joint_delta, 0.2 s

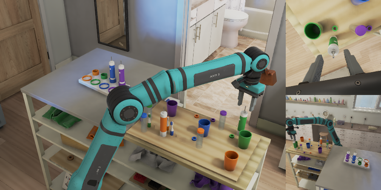R joints 42 20 63 0 96 -23, 654 -528 1056, 0 0 -100, 32 95 0, 48. Base. Camera -548 -732 1856, 72 43 -55, 51 -86 -1

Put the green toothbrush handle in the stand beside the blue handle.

R501491565503441500500 B500500500
